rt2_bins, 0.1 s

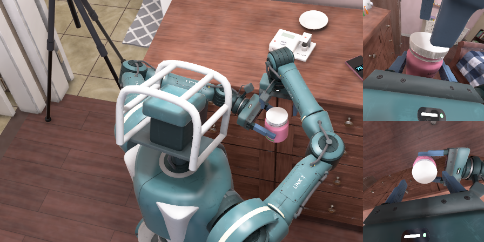R 454 117 154, 0 -1 -100, -54 84 -1, 91. L 448 113 71, 36 -91 -21, -93 -37 0, 73. Camera -298 -680 1458, 29 56 -77, 81 -57 -12

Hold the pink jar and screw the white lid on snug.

0 126 128 125 128 128 128 45 128 128 128 128 128 128 106
